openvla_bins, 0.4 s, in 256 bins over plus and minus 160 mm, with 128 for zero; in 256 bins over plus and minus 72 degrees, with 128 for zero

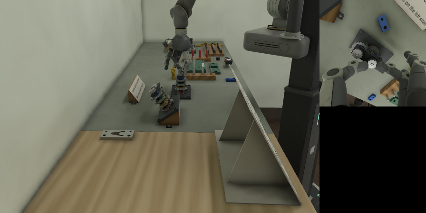R 106 -187 1557, 2 93 38, -48 -32 81, 19, tips 0 -23 159, 30 94 176, 0 19 161, -30 99 175. Base. Camera 552, -3 -92 -38

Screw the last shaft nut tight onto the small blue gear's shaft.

129 128 128 131 202 158 6 128 128 128 128 128 128 128 128 128 128 128 128 128 128 128
